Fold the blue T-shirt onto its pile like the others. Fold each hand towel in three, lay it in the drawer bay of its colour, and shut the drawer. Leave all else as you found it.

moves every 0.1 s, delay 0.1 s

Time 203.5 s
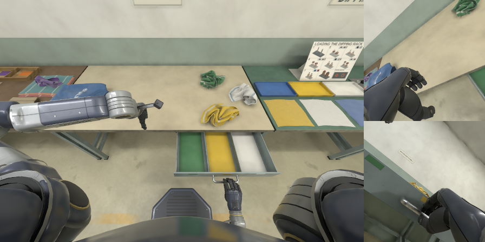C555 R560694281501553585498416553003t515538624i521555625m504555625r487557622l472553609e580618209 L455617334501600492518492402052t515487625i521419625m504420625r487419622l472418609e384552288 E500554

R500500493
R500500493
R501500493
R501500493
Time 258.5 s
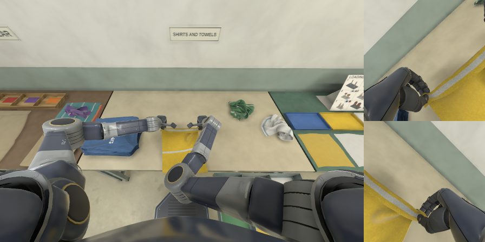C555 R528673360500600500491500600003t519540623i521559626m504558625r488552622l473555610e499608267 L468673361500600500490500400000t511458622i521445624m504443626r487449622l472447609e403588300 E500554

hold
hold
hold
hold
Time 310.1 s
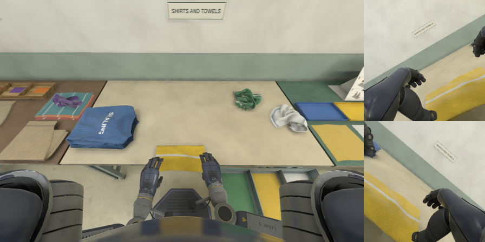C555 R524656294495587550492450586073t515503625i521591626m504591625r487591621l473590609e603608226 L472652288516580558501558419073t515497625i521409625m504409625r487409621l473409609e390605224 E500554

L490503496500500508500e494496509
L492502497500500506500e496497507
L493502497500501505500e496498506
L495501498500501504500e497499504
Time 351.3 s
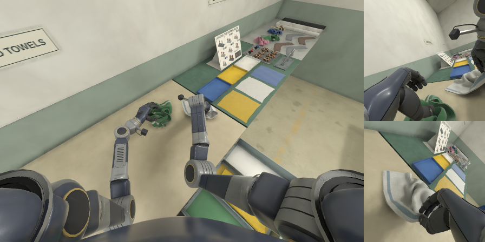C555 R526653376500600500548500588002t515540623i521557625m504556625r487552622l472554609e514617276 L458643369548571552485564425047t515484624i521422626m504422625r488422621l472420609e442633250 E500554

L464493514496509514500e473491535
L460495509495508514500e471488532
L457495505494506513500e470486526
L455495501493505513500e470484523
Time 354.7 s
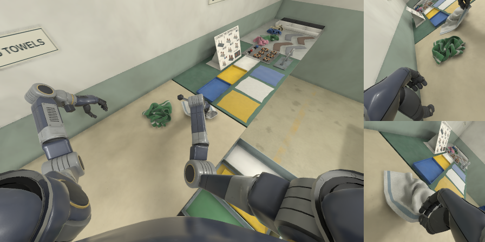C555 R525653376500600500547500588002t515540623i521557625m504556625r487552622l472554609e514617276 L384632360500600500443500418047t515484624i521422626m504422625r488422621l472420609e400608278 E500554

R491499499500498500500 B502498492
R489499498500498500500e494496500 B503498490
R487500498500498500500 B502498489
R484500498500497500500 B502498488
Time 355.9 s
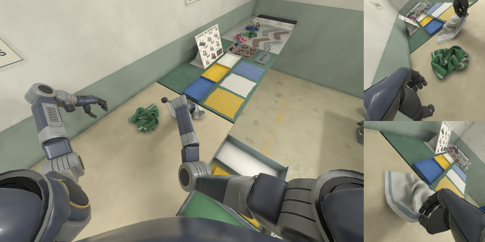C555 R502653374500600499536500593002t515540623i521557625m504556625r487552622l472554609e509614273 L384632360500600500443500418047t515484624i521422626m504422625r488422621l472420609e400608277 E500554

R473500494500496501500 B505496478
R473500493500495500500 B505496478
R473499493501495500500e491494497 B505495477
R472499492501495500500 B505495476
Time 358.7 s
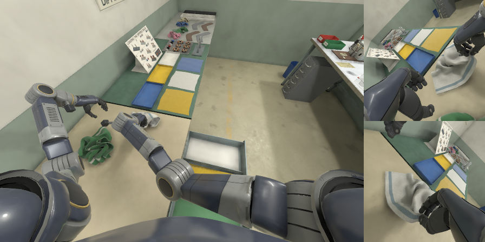C555 R433653349500600499495501600002t515540623i521557625m504556625r487552622l472553609e494601269 L384632360500600500443500418047t515484624i521422626m504422625r488422621l472420609e400608277 E500554

R499499498 B501500499
hold
hold
hold
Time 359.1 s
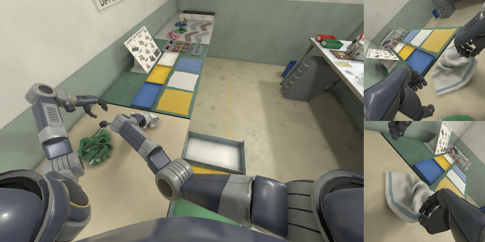C555 R432653348500600500495500600002t515540623i521557625m504556625r487552622l472553609e493601269 L384632360500600500443500418047t515484624i521422626m504422625r488422621l472420609e400608278 E500554

hold
hold
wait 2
R501498499 L501501499
Re498503501 L501505499e500505501
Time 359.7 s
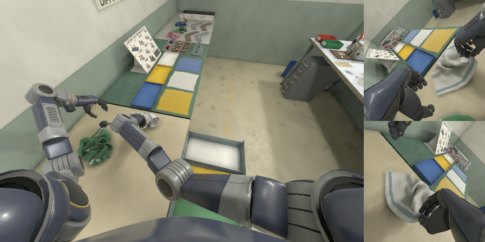C555 R432653348500600500495500600002t515540623i521557625m504556625r487552622l472553609e493601269 L384632360500600500443500418047t515484624i521422626m504422625r488422621l472420609e400608277 E500554

Re498509500 L501509499e499510501
Re497512500 L501512499e499514501
Re497511500 L501514499e500515501
Re497511500 L501514499e500515501
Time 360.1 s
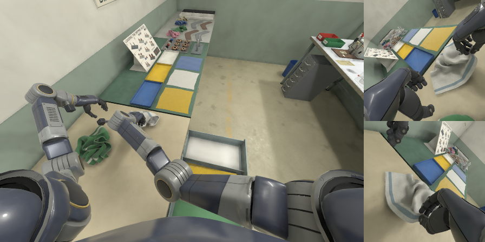C555 R432648348500600500495500600002t515540623i521557625m504556625r487552622l472553609e493599268 L384632360500600500443500418047t515484624i521422626m504422625r488422621l472420609e400607278 E500554

R501499499e497509500 L501512499e499512501
Re498506501 L501508498e499509501
L501504498
hold
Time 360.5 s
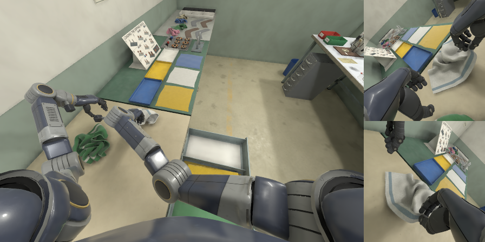C555 R432643348500600500495500600002t515540623i521557625m504556625r487552622l472553609e492599267 L384632360500600500443500418047t515484624i521422626m504422625r488422621l472420609e400608278 E500554

hold
L502499499
hold
Lt500498500i500502500m500502500r500501500l500502500
L504503504500501500500t500495500i500506500m500505500r500505500l500505500
L508508510500503500500
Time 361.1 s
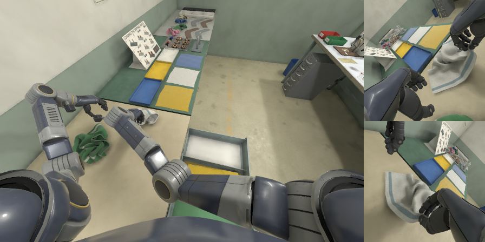C555 R432643348500600500495500600002t515540623i521557625m504556625r487552622l472553609e492599268 L384632360500600500443500418046t515484624i521422626m504422625r488422621l472421609e400608278 E500554

L513515516500505500500t500496500i500502500m500501500
L517522521500506500500t500501500i500501500m500501500
L517528523500508501500t500497500i500503500m500501500
L515532521501508501500t500499500i500501500
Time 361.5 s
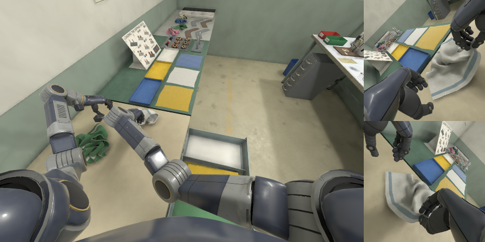C555 R432643348500600500495500600002t515540623i521557625m504556625r487552622l472553609e492599268 L389639367500600500437500422038t515479624i521427626m504426625r488426621l472425609e402607282 E500554

L513535516501506500500
L510537511501504500500
L508533506i500499500
L506525503
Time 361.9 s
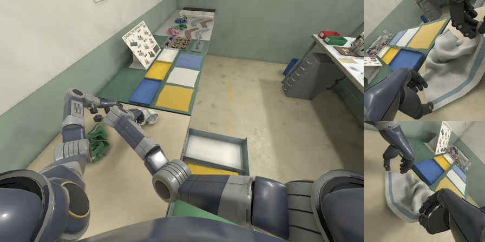C555 R432643348500600500495500600002t515540623i521557625m504556625r487552622l472553609e492599267 L395655375500600500430500429036t515478624i521428626m504427625r488426621l472425609e405604290 E500554

L503514501
L501504500
L501499499
hold
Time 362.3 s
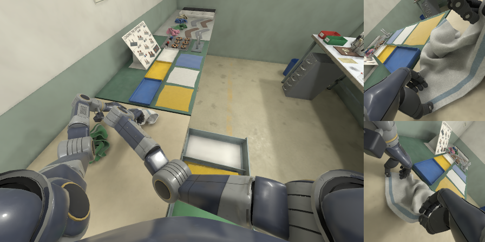C555 R432643348500600500495500600002t515540623i521557625m504556625r487552622l472553609e492599267 L396663376500600500430500429036t515478624i521427626m504427625r488426621l472425609e407603291 E500554

hold
L501500499
L501501499
L502501499
L502502498
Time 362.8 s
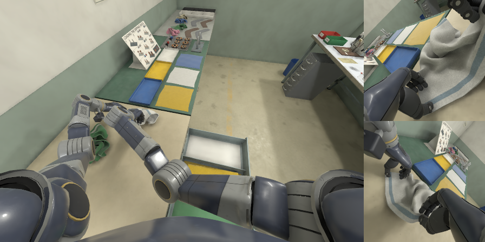C555 R432643348500600500495500600002t515540623i521557625m504556625r487552622l472553609e492599267 L396664376500600500430500429036t515478624i521427626m504427625r488426621l472425609e407603291 E500554

L501502498
L501502498
L501502498t500501500
L501502498
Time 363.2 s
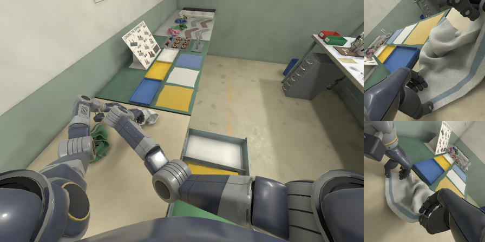C555 R432643348500600500495500600002t515540623i521557625m504556625r487552622l472553609e491599268 L396664376500600501430500429036t515478624i521428626m504427625r488426621l472425609e407603292 E500554

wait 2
Lt500496500i500506499m500504500r500505500l500505500
Li500506500r500510500
L501503498t500495500m500504500r500505500l500505500
Lt500496500i500504500m500504500r500504500l500505500
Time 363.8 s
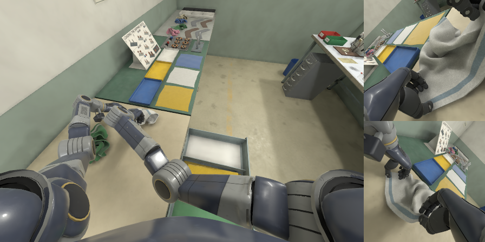C555 R432643348500600500495500600002t515540623i521557625m504556625r487552622l472553609e491599268 L396664377500600501430500429030t515476624i521432625m504431625r488433621l472429609e407603292 E500554

Lt500496500i500504500m500504501
Lt500496500m500504501
Lt500496499m500501500r500505500l500505500
Lt501488497i500507498m500502499r500506500l500506500
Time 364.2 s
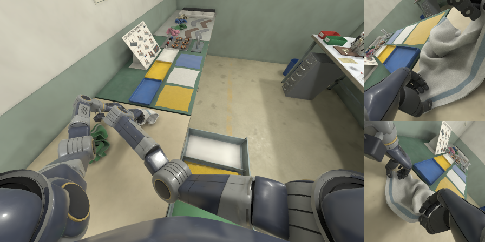C555 R432643348500600500495500600002t515540623i521557625m504556625r487552622l472553609e491599268 L396664377500600501430501429021t515472624i521436626m504436625r488436621l472434609e407603292 E500554

Lt502482495i500510497m500504498
Li500509497
Lt501492498i500505499r500502500l500501500
Lt500497499i500504499l500501500
Lt500494498i499505499m500502500r500502500l500502500
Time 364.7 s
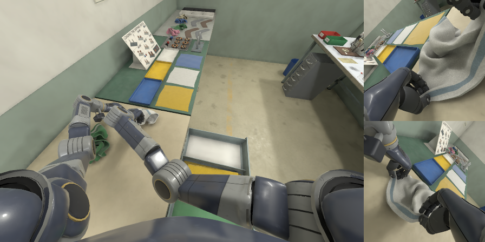C555 R432643348500600500495500600002t515540623i521557625m504556625r487552622l472553609e491599268 L396665377500600501430500429005t516460622i521442624m504439623r488442622l472440609e407603292 E500554

L501502497t501491497i499507498m500503500
hold
L500503497t501490497i500508498m500502500r500501500l501501500
Lm500502500r500502500l501502500
Lt501490496i500509497m500503499
Lt501489496i500510497r500502500l500502500
hold
Lm500502500
Li499510497r500501500l500501500
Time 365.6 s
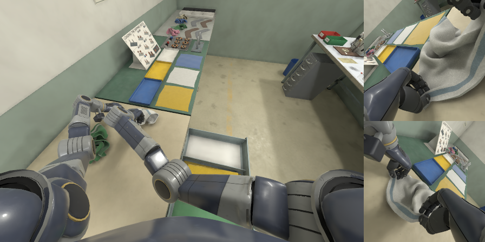C555 R432643348500600500495500600002t515540623i521557625m504556625r487552622l472553609e491599268 L396665377500600501430501429001t516460622i522443625m504444624r488447622l473445609e407603292 E500554

Lt501488496m500502500
Lm501503500l500501500
Li499511496r500501500l500501500
Lt501487495m500503499l500501500
Lm500503499r500502500l500501500
L501498499500500500500
L501495498499501500500
L501490497i499511496
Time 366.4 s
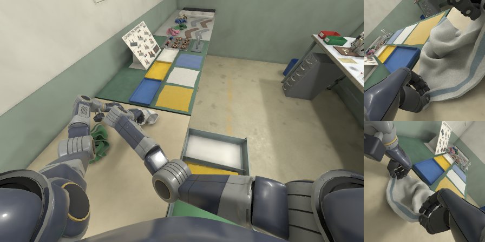C555 R432643348500600500495500600002t515540623i521557625m504556625r487552622l472553609e491599268 L396664377500600501430501429000t515459623i521443625m504445624r488449622l472446609e407603292 E500554

L502482497499500501500l500501500
R502499498 L502475497499498501500
L501473495500496500500
L500473493500494500500
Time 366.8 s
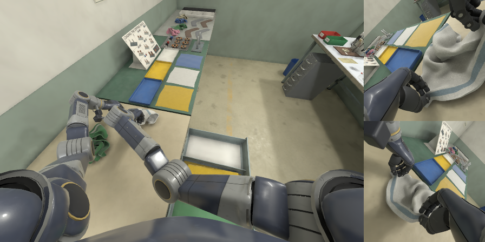C555 R432643348500600500495500600002t515540623i521557625m504556625r487552622l472553609e492599267 L396657376499600499430499429000t516459623i521443625m504445624r488449622l472447609e407604290 E500554

L499475490500493500500
L498477489500494500500
L499482491500496500500
L499487493500497500500
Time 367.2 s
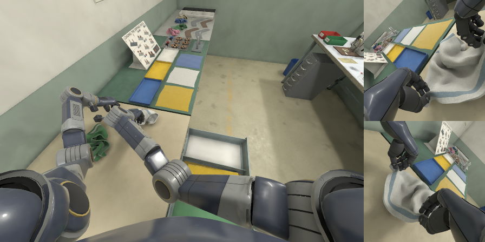C555 R432643348500600500495500600002t515540623i521557625m504556625r487552622l472553609e492599267 L395647372499600500437500422000t515459623i521443625m504445624r488449622l472447609e406608285 E500554

L500494496
hold
hold
hold
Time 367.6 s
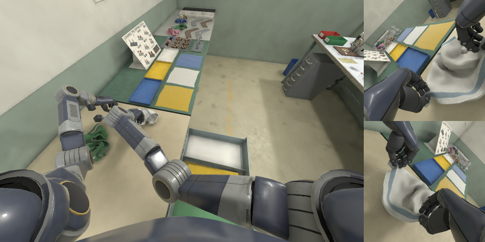C555 R432643348500600500495500600002t515540623i521557625m504556625r487552622l472553609e492599268 L394644371499600500439500421000t515459623i521443625m504445624r488449622l472447609e405608284 E500554

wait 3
L501498499
R501496499e500495502 L501495499e498494501
R501490499e500489502 L501490499e498489501
R502484499e500484502 L501484498e499483501
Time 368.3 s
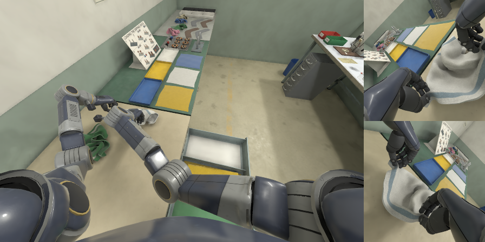C555 R432643348500600500495500600002t515540623i521557625m504556625r487552622l472553609e492599267 L395643371500600500439499421000t515459623i521443625m504445624r488449622l472447609e405608284 E500554

R502479498e500479501 L501480498e500479501
R501475498e499476501 L501475499e499476502
R501473499e498476502 L501473499e499476503
R501476499e499477502 L501475499e499478502
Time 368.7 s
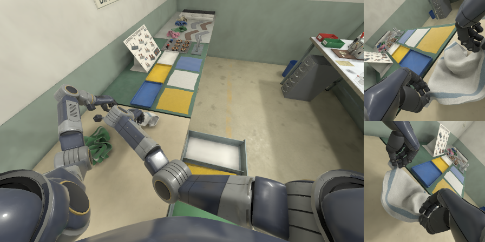C555 R432642348500600500495500600002t515540623i521557625m504556625r487552622l472553609e492599267 L394643371500600500439500421000t515459623i521443625m504445624r488449622l472447609e405608284 E500554

R501479499e500479502 L501479499e500479502
R502480499e500479502 L501479499e500479502
R502479499e500479502 L502479499e499478501
R501480498e500479502 L502480498e499478501
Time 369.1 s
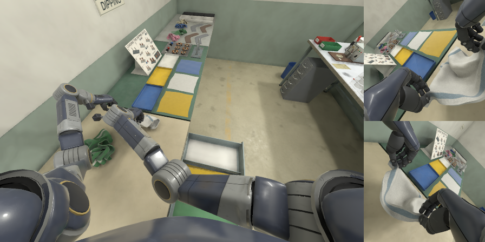C555 R432641348500600500495500600002t515540623i521557625m504556625r487552622l472553609e491598267 L394642371500600500439500421000t515459623i521443625m504445624r488449622l472447609e405608284 E500554

R502480498e500478502 L501479498e500478501
R502478499e499477502 L501477499e500477502
R501478499e499477502 L501478499e500477502
R501478499e499477502 L501478499e500478502
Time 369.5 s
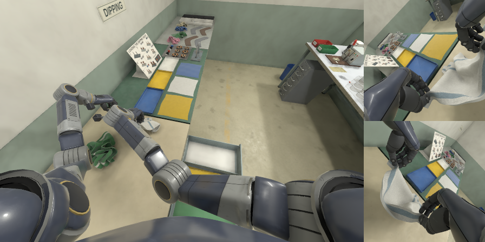C555 R433641348500600500495500600002t515540623i521557625m504556625r487552622l472553609e492599267 L395642371499600500439500421000t515459623i521443625m504445624r488449622l472447609e405608284 E500554

R501478499e499478502 L501478499e500478502
R501479498e500479502 L501479499e499478502
R502480498e500479502 L501480498e499479501
R502481499e500478502 L501480498e500479501
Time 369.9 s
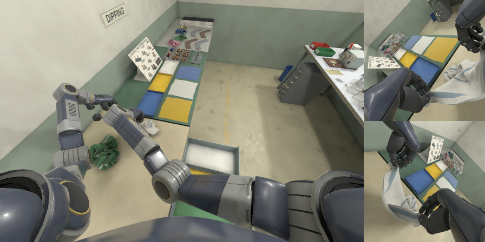C555 R432641348500600500495500600002t515540623i521557625m504556625r487552622l472553609e491599267 L395642371500600500439499421000t515459623i521443625m504445624r488449622l472447609e405608284 E500554

R501483499e500478502 L502483498e501479501
R501487499e500482503 L502488499e501482501
R502494499 L501494499
L501497499
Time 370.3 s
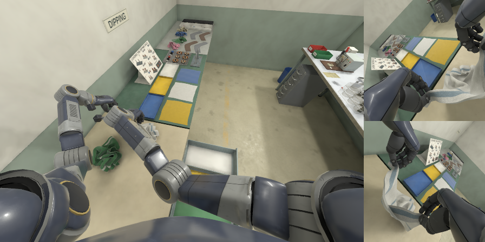C555 R432643348500600500495500600002t515540623i521557625m504556625r487552622l472553609e492599267 L395644371499600500439500421000t515459623i521443625m504445624r488449622l472447609e405608284 E500554

hold
hold
hold
hold
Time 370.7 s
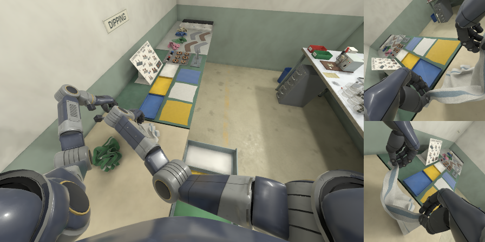C555 R433643348500600500495500600002t515540623i521557625m504556625r487552622l472553609e492599267 L395644371500600500439499421000t515459623i521443625m504445624r488449622l472447609e405608284 E500554

hold
hold
hold
hold
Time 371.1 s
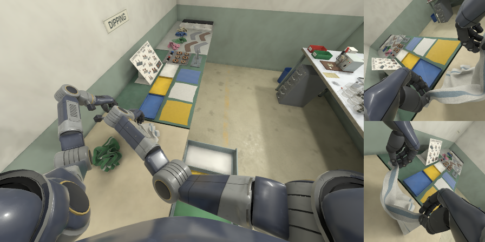C555 R432643348500600500495500600002t515540623i521557625m504556625r487552622l472553609e492599267 L395643371500600500439499421000t515459623i521443625m504445624r488449622l472447609e405608284 E500554

hold
R502497498 L501497498
R506491497500502500500 L501491494500497500500
R512484495500504500500 L501482489500494500500
R519474492500507500500 L502473484500492500500
R525467490500509500500 L504466480500490500500
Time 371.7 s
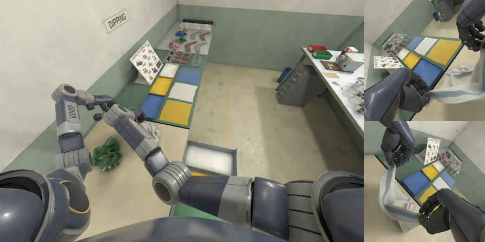C555 R435639347500600500498500600002t515540623i521557625m504556625r487552622l472553609e492600265 L394640369500600500443499418000t515459623i521444625m504445624r488449622l472447609e405610281 E500554

R529466491500510500500 L507465479500489500500
R531468492500509500500 L510466481500488500500
R533470492500508499500i499491497 L512469483500489500500
R535471492500506499500e500502493 L514472484500491499500
